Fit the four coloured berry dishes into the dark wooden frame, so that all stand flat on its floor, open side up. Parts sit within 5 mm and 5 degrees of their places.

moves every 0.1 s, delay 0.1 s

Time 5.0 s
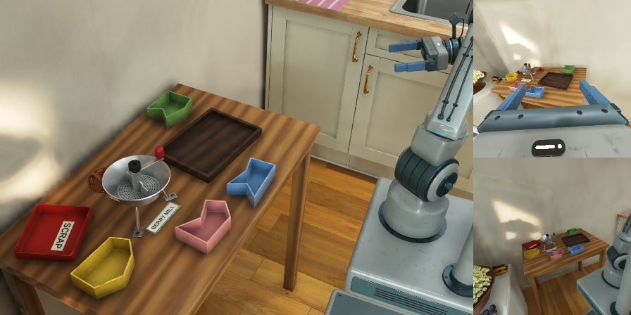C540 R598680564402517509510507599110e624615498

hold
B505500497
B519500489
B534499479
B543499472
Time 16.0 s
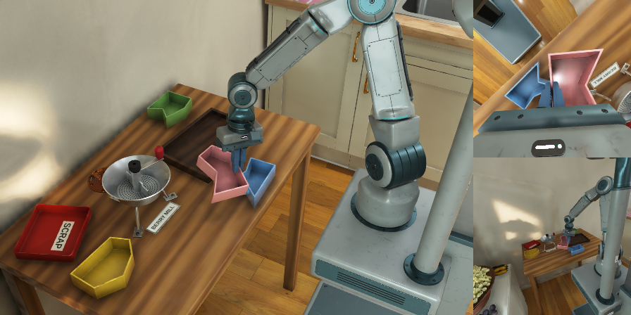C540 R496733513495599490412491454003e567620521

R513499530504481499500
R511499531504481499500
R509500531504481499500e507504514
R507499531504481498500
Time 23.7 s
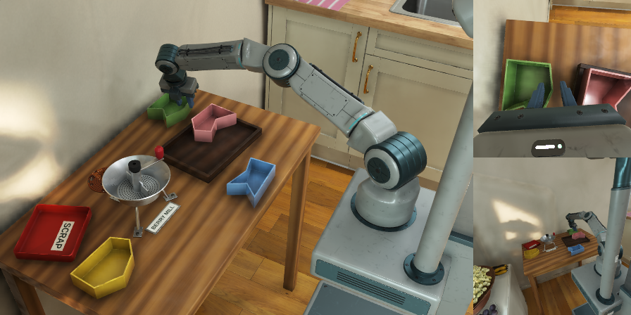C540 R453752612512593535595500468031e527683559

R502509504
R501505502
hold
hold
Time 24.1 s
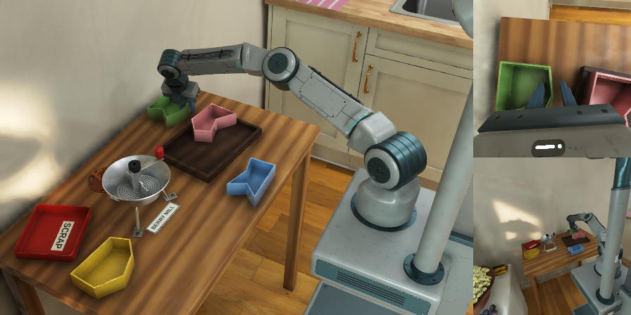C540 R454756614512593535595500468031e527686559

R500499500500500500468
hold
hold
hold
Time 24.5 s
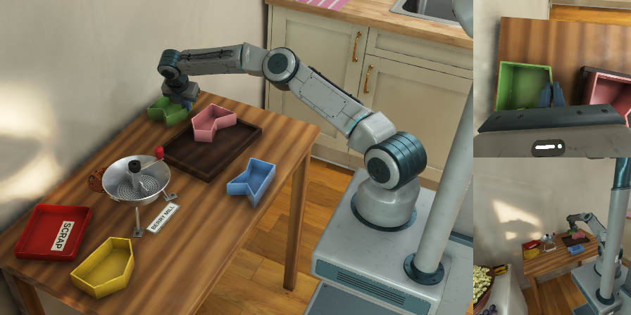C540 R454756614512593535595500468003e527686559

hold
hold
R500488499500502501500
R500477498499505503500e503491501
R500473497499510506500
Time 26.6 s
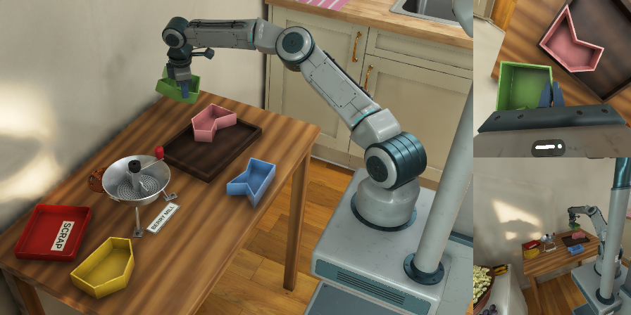C540 R455734600502599511513511401003e535671560

R501495487496519504500
R501496487496519504500
R501496487496519503500
R501496487496519503500e505495502
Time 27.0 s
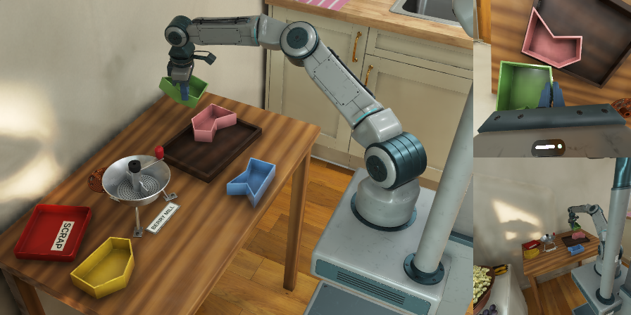C540 R455733595499600504485504401003e537668560

R501497486496519502500
R502498487496519502500
R501498486496519502500
R501498486496519501500
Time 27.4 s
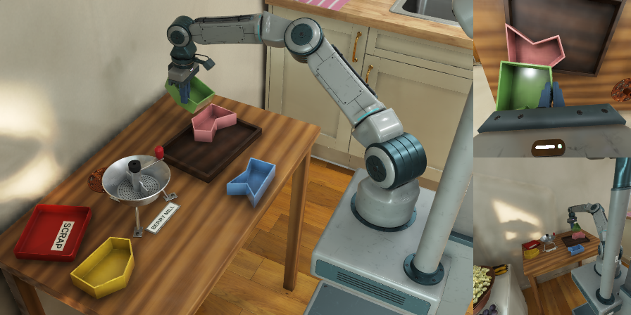C540 R456732590497600499461498408003e540666560

R501499486496519501500
R501499486495519501500
R502498487495519501500
R502499487495519500500e505496501
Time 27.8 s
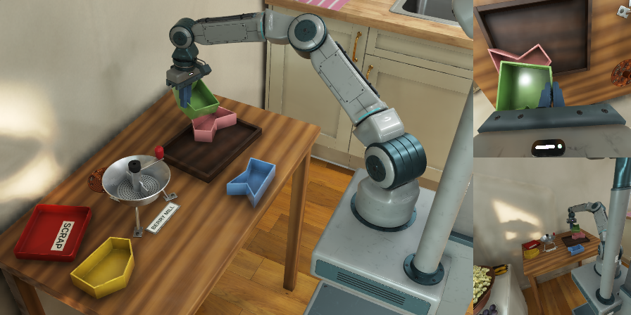C540 R456732583494600492434490425003e542662560

R502499487495519499500
R501499487495519499500
R501499486495519499500
R501499486495519499500
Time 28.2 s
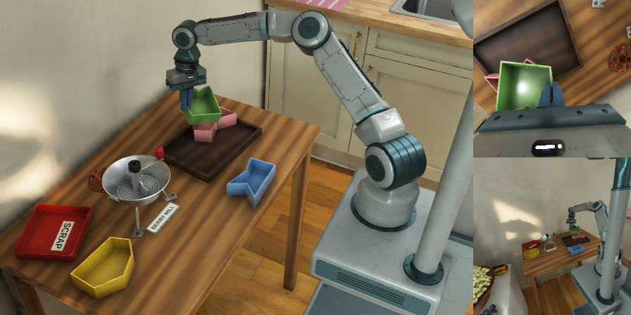C540 R456732578492599486416486448003e544660560

R502500486494519498500
R501499487494519498500
R501500487494518498500
R502500487494518498500
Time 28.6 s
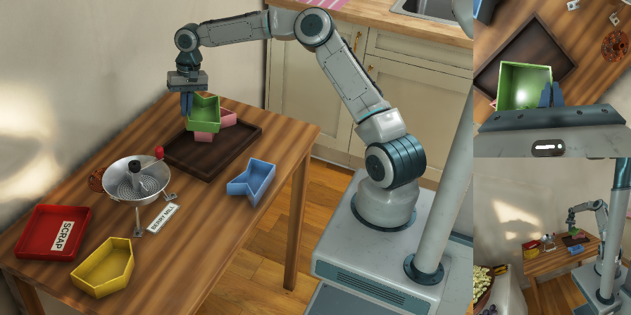C540 R457732572489597480405484475003e546658559

R502500486494518497500e504496500
R502500486494519496500
R501501486493518496500
R501502487493518496500
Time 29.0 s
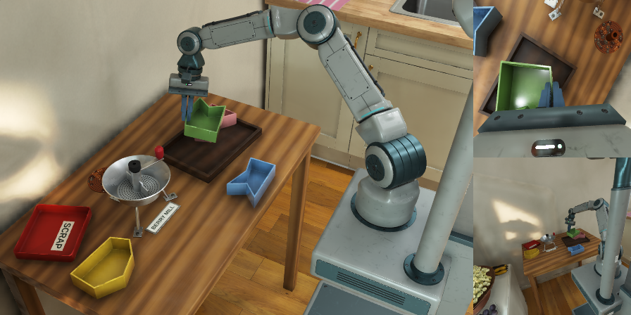C540 R457733566487596474401488503003e547656559

R501502487494518496500
R502503486494518496500
R502504486493517495500
R502507487494514496500
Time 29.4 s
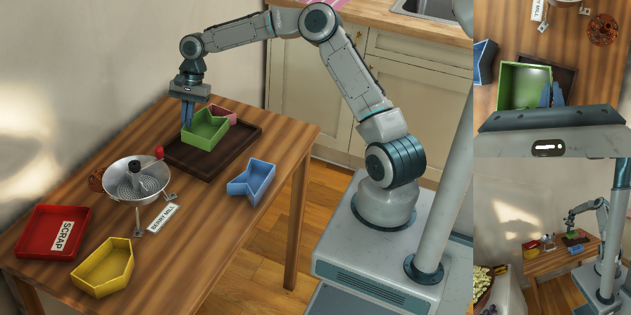C540 R458735560485594469405494529003e548653557

R501509489496510497500
R502508492498505498500
R501506496
R501504499
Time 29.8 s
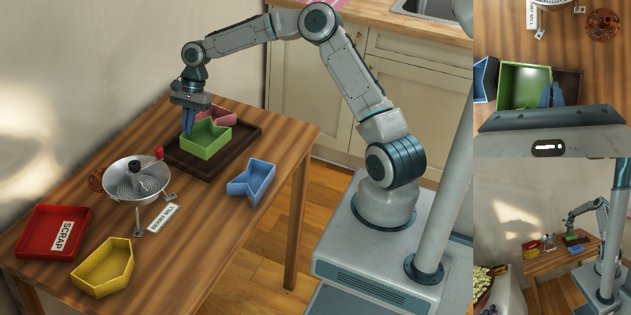C540 R458738556484593466409499541003e548653557

hold
hold
hold
R501503500499500499500
R501507500
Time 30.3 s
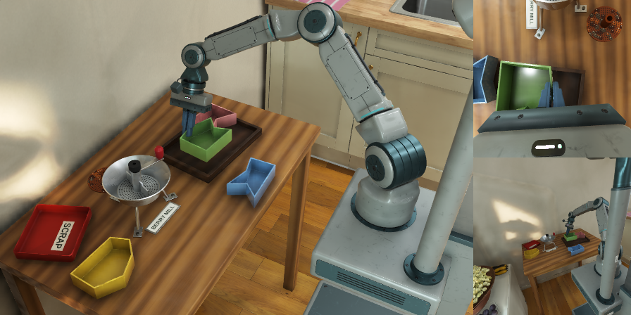C540 R458739556484593466409500541003e548653557

R501512500e500508506
R501514500
R501515501
R500515503
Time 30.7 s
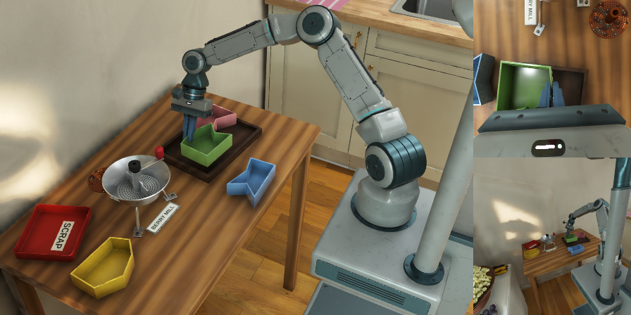C540 R459744556484592465409500541003e547656559

R500514503
R500513501
R501512498
R501510497
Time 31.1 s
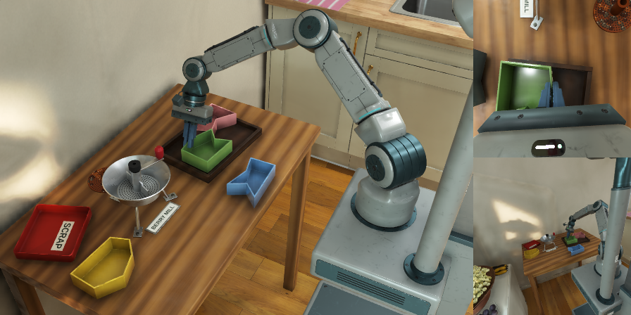C540 R458751557485592465409500541003e546659560

R501507498
R501504498
R501502499
hold
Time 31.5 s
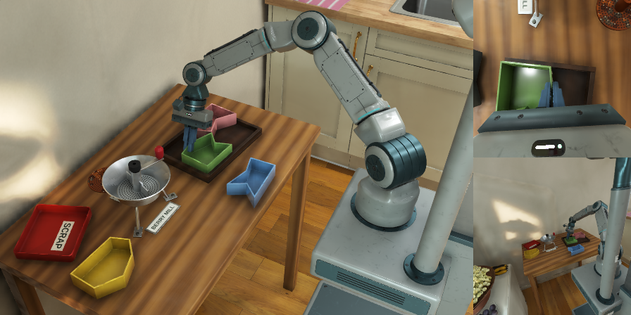C540 R458754557485593465409500541003e545660561

hold
R501501499500500500528
hold
hold
hold
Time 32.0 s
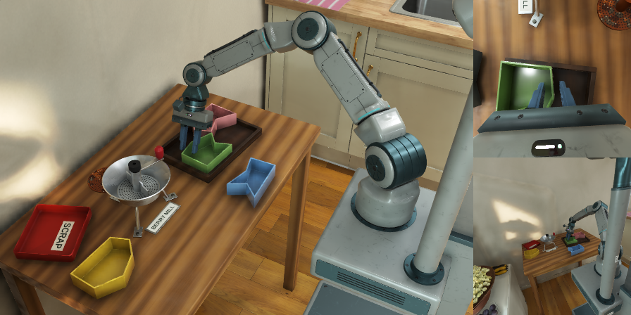C540 R459754557485593465409500541031e545660561

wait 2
R502486505
R504470510
R503456513e512485496
R498451512500501500500e508486494
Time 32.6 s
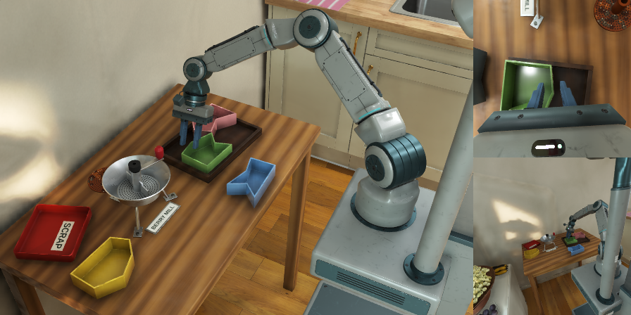C540 R459748558485592465409500541031e547658560

R485453503e495489489
R472459491501502499500e482495485
R461473480
R456486473501502499500
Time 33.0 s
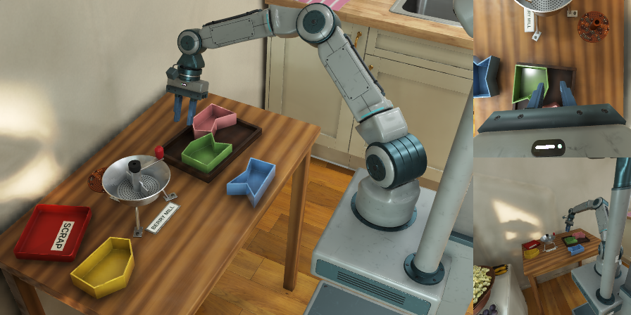C540 R456731561484592465409500542031e545653556

R455495468501502499500
R455499465501502500500
R458501464502502500500
R460501462502502500500
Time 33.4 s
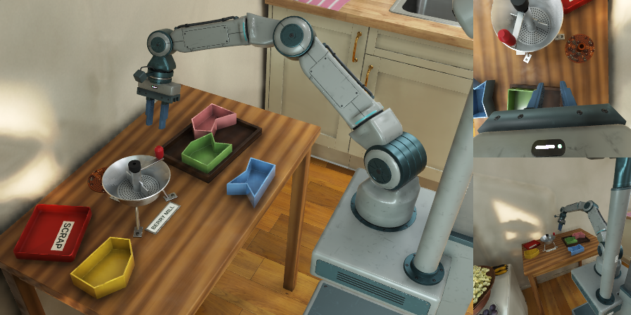C540 R436725547485593467411501545031e530658547

R462500459501502500500e467518473
R465500456501502499500e469520472
R469500455501502499500
R473500451501502500500
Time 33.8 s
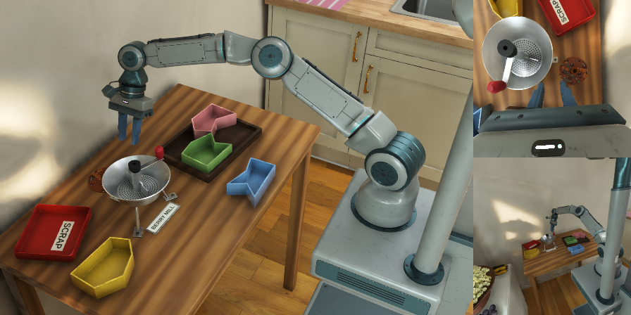C540 R420726530485594470412501547031e516666535

R478500449501502500500
R483500448501502500500
R488500446501502500500
R493499445501502500500
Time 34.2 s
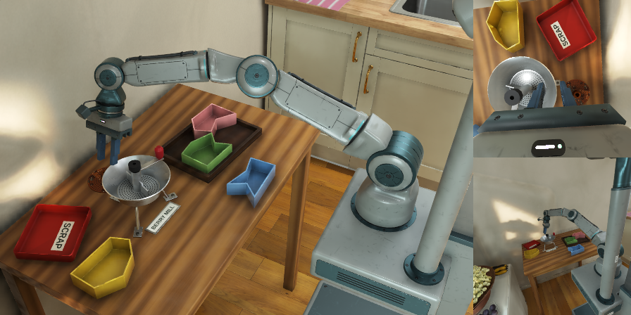C540 R410726509485595471413502550031e507670522

R498499445501502500500
R500500445501502500500
R501503445501502500500e497494477
R502508445501502499500e496498476
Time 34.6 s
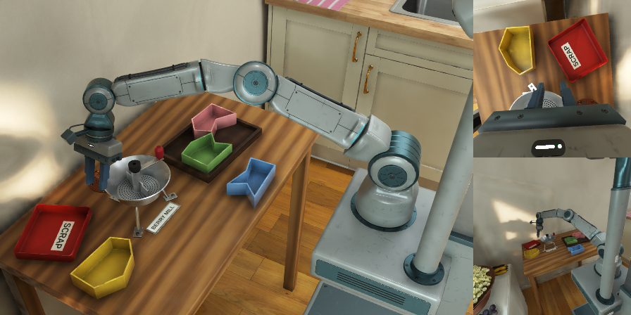C540 R409726485485595473415501552031e505666510

R501517449501502499500e496503477
R501526455
R501534468501501500500
R501535481
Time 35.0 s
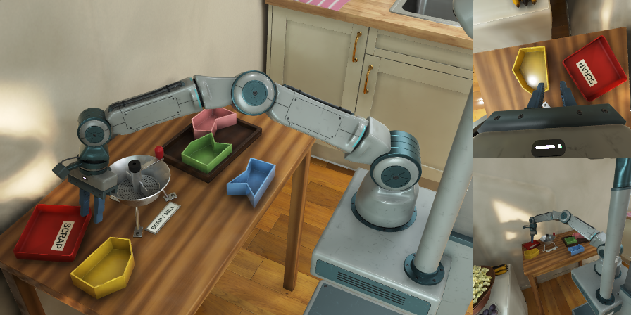C540 R409732464485596475416501555031e503667501

R501527492
R500517498
R500507500
hold
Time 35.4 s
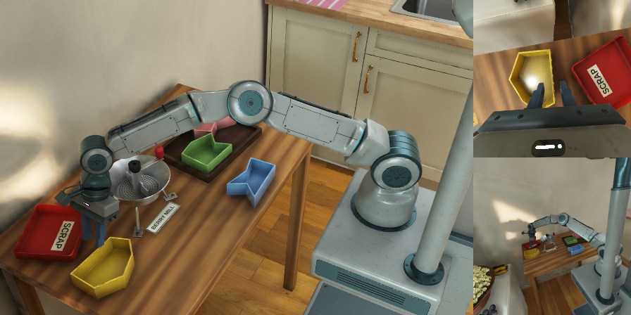C540 R410744459485596476417501555031e501671498

hold
hold
R499511498
R497522495500499500500
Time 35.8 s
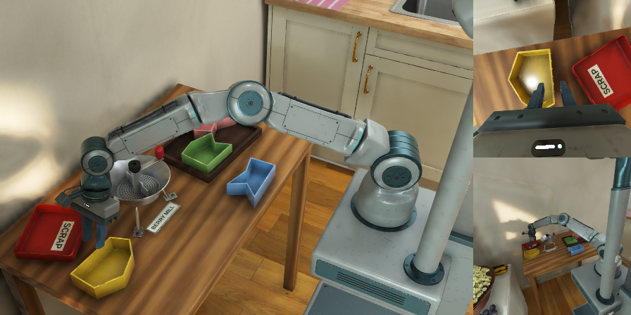C540 R410745459485596476417501555031e501671498

R496525493
R497520494
R499514497
R499510498
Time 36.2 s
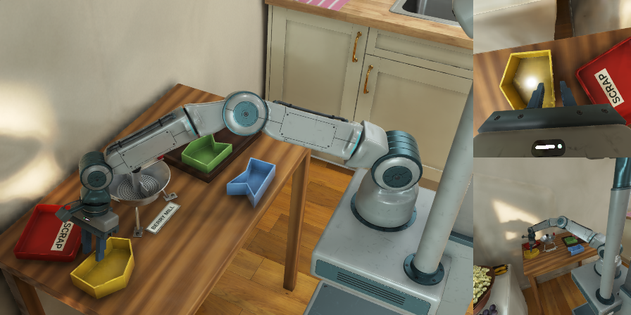C540 R408754456485596476416501554031e499676496

hold
hold
hold
R500500500500500500468
hold
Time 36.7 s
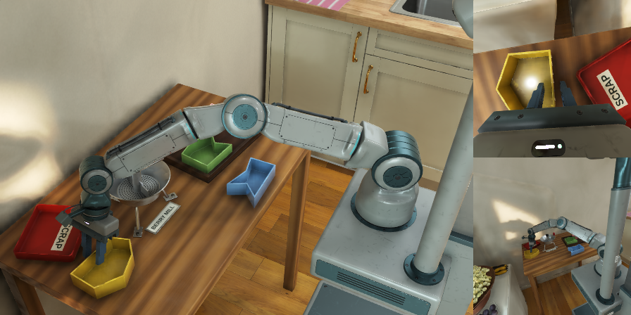C540 R408756456485596476416501554031e498678496

hold
hold
hold
hold
R500487501
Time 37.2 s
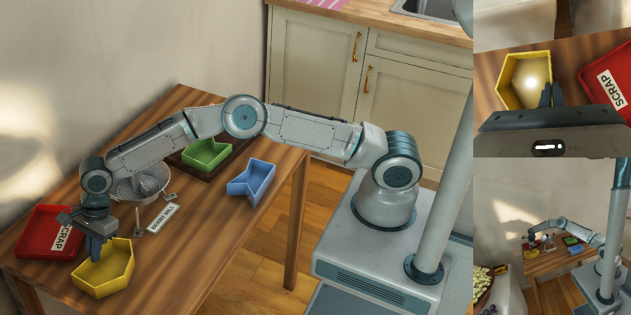C540 R408756456485596476416501555003e498678496

R501472501500498500500
R502455501502494501500e506483501
R504447502503489501500
R506449504504485502500
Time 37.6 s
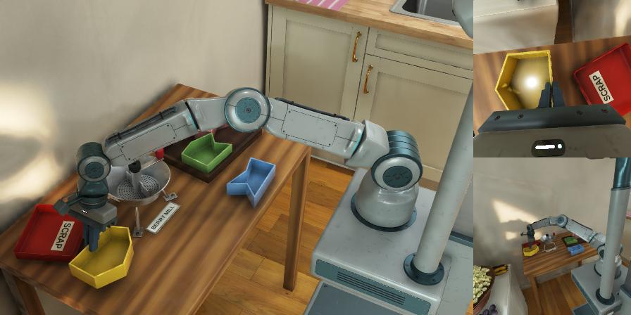C540 R408746456485596477414499551003e500674496

R508456505505483502500
R513463507505481501500
R517468509505481501500
R525478514505481501500
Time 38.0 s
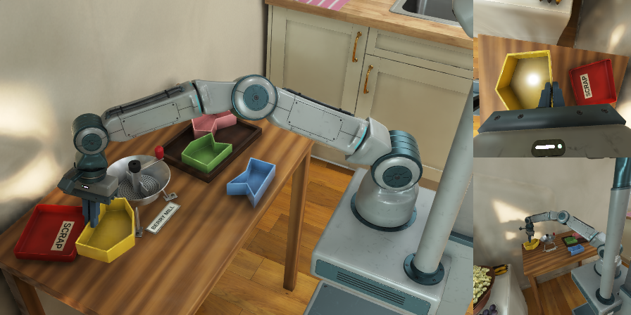C540 R413726458488597481403493525003e503665496

R531487516505481501500
R534494518504481501500
R535497518504481500500e522476524
R535499518505481500500e522479523
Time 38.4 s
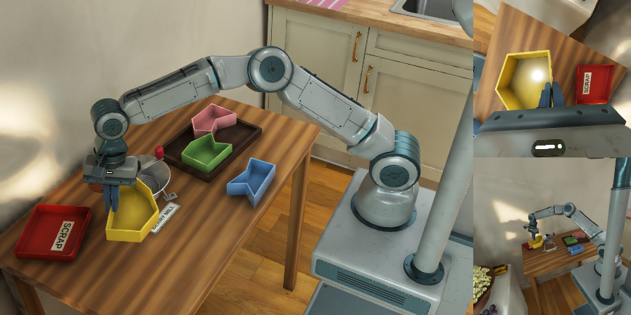C540 R423721464490598484401490500003e512653503

R535499518505481500500
R535499518504481499500
R535499519504481499500
R534499520504481499500
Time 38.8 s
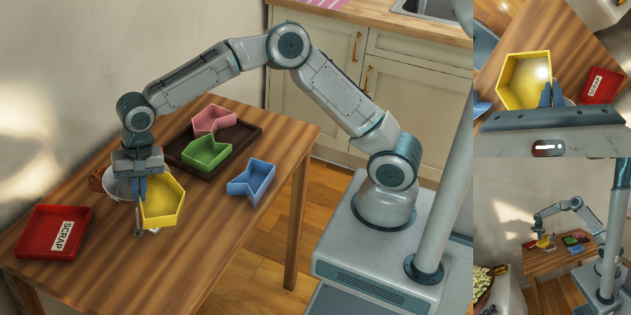C540 R438721472493599489405490472003e521644512

R534498521504481499500
R533498521504481499500
R532499522504481498500e522488515
R531499523504481498500e522490515
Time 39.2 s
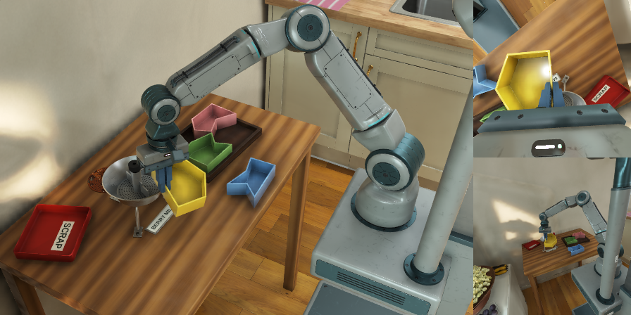C540 R454721482496600493418493443003e532636518

R530499525503481498500
R530499526503481498500
R529499526504481498500
R528499527504481498500
